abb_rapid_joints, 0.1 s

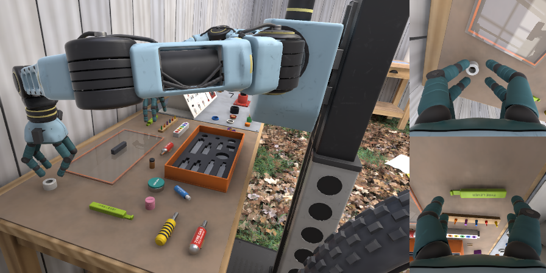R joints 91 23 -114 59 -73 79 -68, 554 -190 40, -17 -3 -98, 17 -99 0, 112, tips 19 -66 131, 19 66 131, -19 66 131, -19 -66 131. L joints 86 48 -100 74 -89 77 -127, 553 318 53, -1 -1 -100, -88 -47 1, 26, tips 19 21 131, 19 -21 131, -19 -21 131, -19 22 131. Torso joints 640. Base. Camera 36 707 422, 28 -86 -42, -94 -34 8
T_ROB_R: MoveAbsJ [90.6,22.8,-113.9,58.6,-72.8,79.4,-67.5], vmax, fine, tool0;
T_ROB_R: g_MoveTo 111.7;
T_ROB_R: Set_thumb [18.6,-65.9,131.1];
T_ROB_R: Set_index [18.6,65.8,131.2];
T_ROB_R: Set_middle [-18.6,65.8,131.2];
T_ROB_R: Set_ring [-18.6,-65.8,131.2];
T_ROB_L: MoveAbsJ [85.8,48.2,-99.8,73.8,-88.7,76.8,-126.6], vmax, fine, tool0;
T_ROB_L: g_MoveTo 26.5;
T_ROB_L: Set_thumb [18.6,21.2,131.2];
T_ROB_L: Set_index [18.6,-21.5,130.8];
T_ROB_L: Set_middle [-18.6,-21.5,130.8];
T_ROB_L: Set_ring [-18.6,21.6,130.9];
Set_torso [640.2];
Set_base [0.0,0.0,0.0];

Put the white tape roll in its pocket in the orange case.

T_ROB_R: MoveAbsJ [90.6,22.8,-113.9,58.5,-72.8,79.4,-67.5], vmax, fine, tool0;
T_ROB_R: Set_thumb [18.6,-65.8,131.2];
T_ROB_R: Set_index [18.6,65.7,131.2];
T_ROB_R: Set_middle [-18.6,65.7,131.2];
T_ROB_R: Set_ring [-18.6,-65.7,131.2];
T_ROB_L: MoveAbsJ [84.8,48.4,-99.9,71.0,-88.9,75.5,-133.1], vmax, fine, tool0;
T_ROB_L: g_MoveTo 26.1;
T_ROB_L: Set_thumb [18.6,21.4,131.4];
T_ROB_L: Set_index [18.6,-21.4,130.6];
T_ROB_L: Set_middle [-18.6,-21.4,130.6];
T_ROB_L: Set_ring [-18.6,21.5,130.6];
Set_base [-0.1,0.1,0.0];
